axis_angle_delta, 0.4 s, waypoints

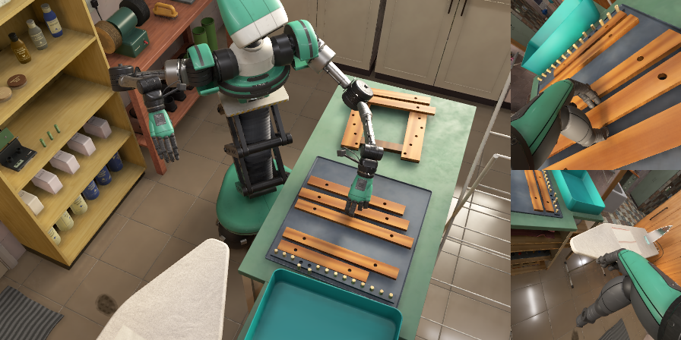R 346 -398 271, 0 0 -100, 100 0 0, 96, tips 15 -12 123, 21 106 124, 4 106 125, -13 107 122, -28 104 102. L 649 168 25, 0 0 -100, -74 68 0, 45, tips 15 -17 125, 23 -77 125, 7 -77 125, -10 -40 66, -21 -39 60. Base. Camera 1495 -399 1449, -62 16 -77, 31 95 -6

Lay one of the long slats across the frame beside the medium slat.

right position: 0.0 0.0 0.0
left position: 0.0 0.0 -0.8; gripper: 4.6; thumb: 0.0 0.0 0.0; index: 0.1 0.0 0.0; middle: 0.0 0.1 0.0; ring: 0.0 0.0 0.0; little: 0.0 0.0 0.0
base: 0.0 0.0 0.0
